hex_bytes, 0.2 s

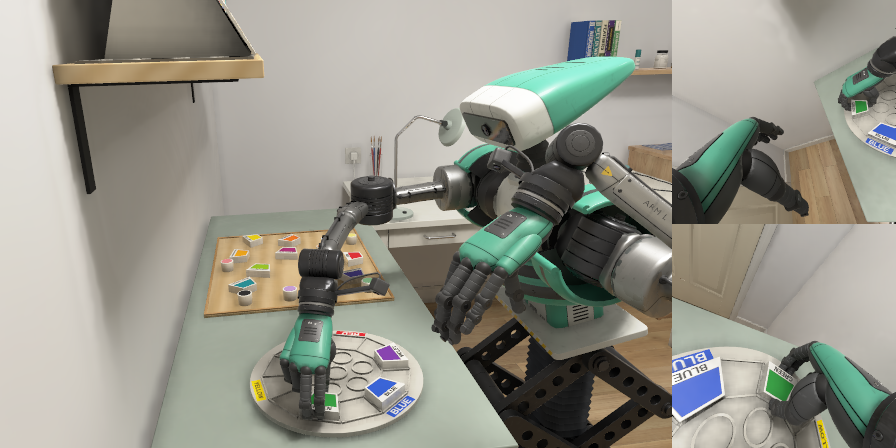R -39 539 719, 0 100 0, -20 0 -98, 40, tips 15 19 124, 23 74 125, 6 74 125, -10 42 56, -22 42 51. L 171 315 581, 0 100 0, 91 0 42, 96, tips 15 12 123, 21 -106 124, 4 -106 125, -13 -107 122, -28 -104 102. Base. Camera 570, -1 32 95, 100 2 0

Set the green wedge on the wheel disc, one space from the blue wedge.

8007FA814800800800BBD7E874C84181286081D80A85982580580E7F7800800800800800800800800800000800800800800800800800800800800800800800800800800800800
